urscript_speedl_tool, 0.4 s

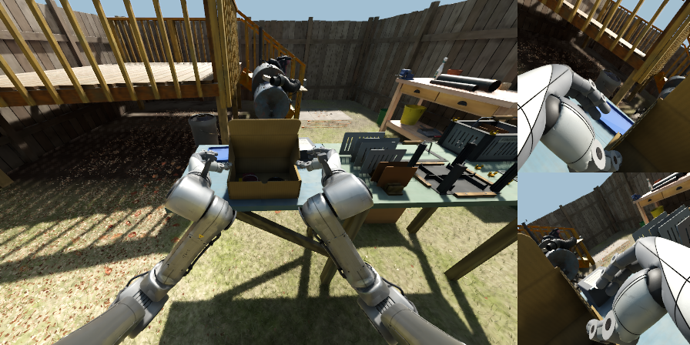R 155 296 492, -53 38 76, 76 -18 62, 42, tips 14 21 134, 25 80 135, 6 79 135, -12 80 131. L -125 301 489, 51 35 78, 81 9 -57, 51, tips 13 -17 134, 25 -84 135, 7 -85 135, -12 -85 131. Base. Head 0 36. Camera 458, 0 58 81, 100 0 0

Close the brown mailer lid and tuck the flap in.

speedl(in_tool([0.117, -0.086, -0.077, 0.08, -0.34, -0.57]), a=5) # right
rq_move(181) # right
set_thumb([-0.001, 0.007, 0.000]) # right
set_index([0.000, -0.008, 0.000]) # right
set_middle([0.000, -0.010, 0.000]) # right
set_ring([0.000, -0.010, 0.000]) # right
speedl(in_tool([-0.029, -0.122, 0.022, -0.58, -0.23, -0.32]), a=5) # left
rq_move(57) # left
set_thumb([-0.003, 0.029, 0.000]) # left
set_index([0.000, -0.026, 0.000]) # left
set_middle([0.000, -0.029, 0.000]) # left
set_ring([0.000, -0.029, 0.000]) # left
set_base([0.000, 0.000, 0.000])
set_head([0.00, 0.00])
